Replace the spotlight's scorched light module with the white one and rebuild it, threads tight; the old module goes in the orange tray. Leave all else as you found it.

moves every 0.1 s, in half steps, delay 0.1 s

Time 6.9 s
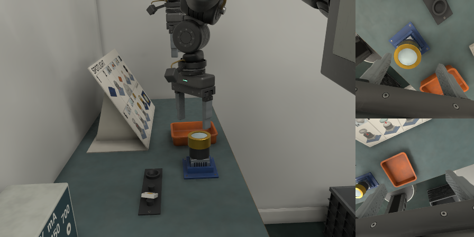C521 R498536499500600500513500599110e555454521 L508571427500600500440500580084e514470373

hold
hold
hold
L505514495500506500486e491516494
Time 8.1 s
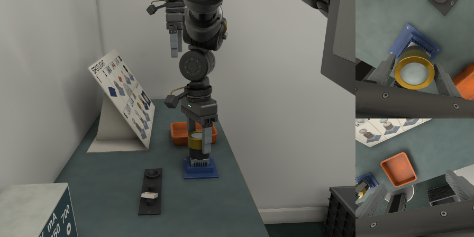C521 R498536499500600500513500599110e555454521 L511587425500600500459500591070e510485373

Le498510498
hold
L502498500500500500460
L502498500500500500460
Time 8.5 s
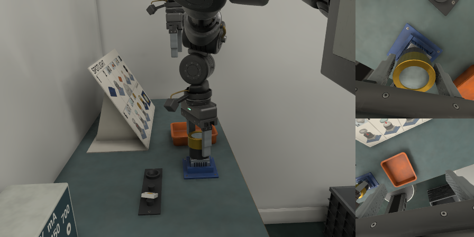C521 R498536499500600500513500599110e555454521 L511588425500600500459500591069e509486372

L500500500500500500460
L500500500500500500490
L500500500500500500490
L500500500500500500490
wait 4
L500500500500524500500
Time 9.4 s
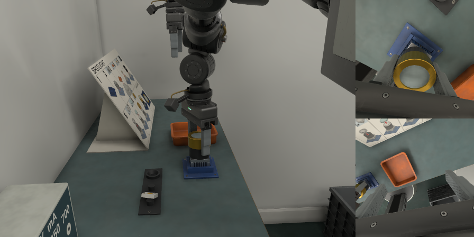C521 R498536499500600500513500599110e555454521 L511588425501600500459500591059e509486372

L500500500500550500500
L500500500500564502500
L500500500500564500500
L500500500500560500500
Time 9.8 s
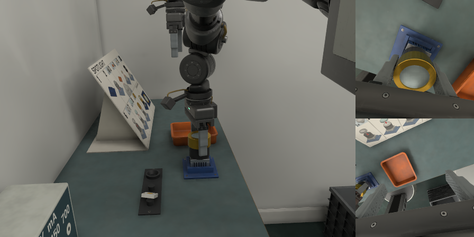C521 R498536499500600500513500599110e555454521 L511588425500600500490500599059e511483374

L500500498500544500500
L500500500500486500500
L500500500500428500500
L500500500502392500500
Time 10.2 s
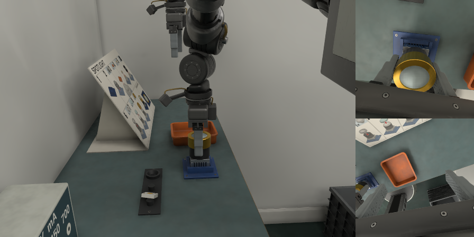C521 R498536499500600500513500599110e555454521 L511588425500600500499500600058e510483374

L500500500502380500500
L500500500500380500500
L500500500500384500500
L500500500500384502500
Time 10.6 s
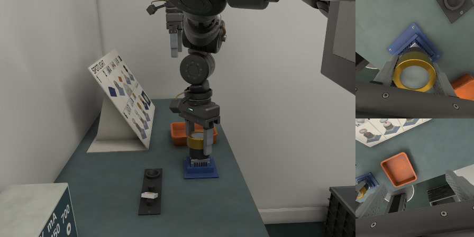C521 R498536499500600500513500599110e555454521 L511588425500600500427500568058e508490371

L500500500500382502500
L498500500500384500500
L498500500500384500500e495520495
L498500500500382502500e498508498
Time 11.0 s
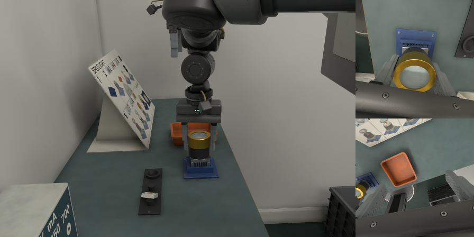C521 R498536499500600500513500599110e555454521 L511588425500600500400500493058e507496369

L498500500500384502500e498494500
L498500500500382502500e500494502
L498500500500382500500e500492502
L496500501500382500500
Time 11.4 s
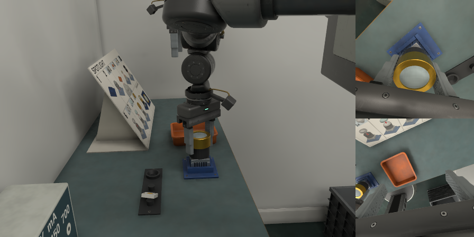C521 R498536499500600500513500599110e555454521 L511588425500600500437500422058e507495369

L496500501500384500500e500502500
L498500498500382502500e503494504
Re498500500 L498500498498382502500e503494504
L498500498498382500500e503494504
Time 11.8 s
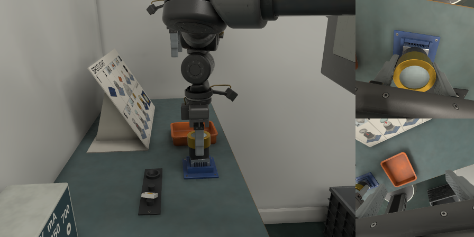C521 R498535499500600500513500599110e554453521 L511588425500600500514500401058e507495369

L498500498500384500500
L498500498500384500500e498498498
L498500498500382500500e500498500
Re500496502 L498500498500384500500e500494502
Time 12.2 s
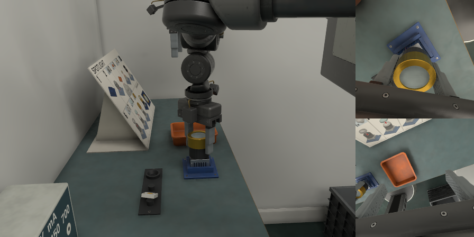C521 R498536499500600500513500599110e555454521 L511588425500600500582500443058e507495369

L500500498500382500500e498502498
Re502502500 L500500498500382500500e500500500
L500500498500382500500e498498498
L500500498500382500500e500502498
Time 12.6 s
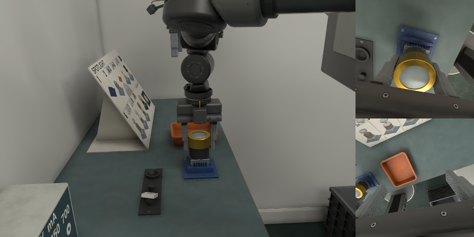C521 R498536499500600500513500599110e555454521 L511588425500600500598500521058e507495369

L500500498500388500500
L500500498500414500500
L500500500500444500511
L502500500500472500500
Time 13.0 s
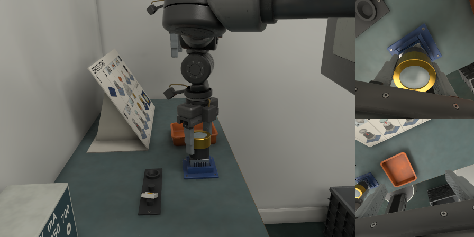C521 R498536499500600500513500599110e555454521 L511588425500600500562500578058e506498368

hold
hold
L500500500500508500500
L500500500500544500500e499484504
